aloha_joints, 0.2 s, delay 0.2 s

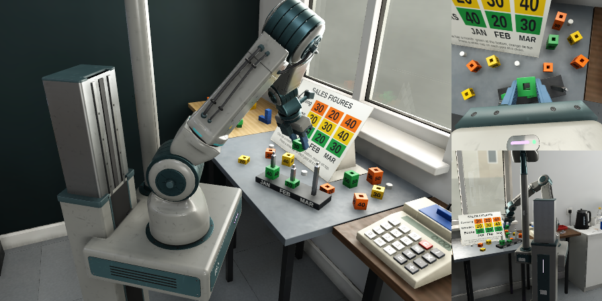R joints -10 37 66 122 -80 37 -103, 316 447 930, 28 37 -88, 79 -62 -1, 35. Torso joints 482. Base. Camera 342 -651 1414, -22 87 -43, 97 25 0
[-0.176, 0.638, 1.144, 2.124, -1.395, 0.651, -1.805, 0.32, 0.482, 0.000, 0.000, 0.000]

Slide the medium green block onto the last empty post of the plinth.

[0.141, 0.643, 1.270, 2.168, -1.270, 0.560, -2.209, 0.00, 0.482, 0.000, 0.000, 0.000]
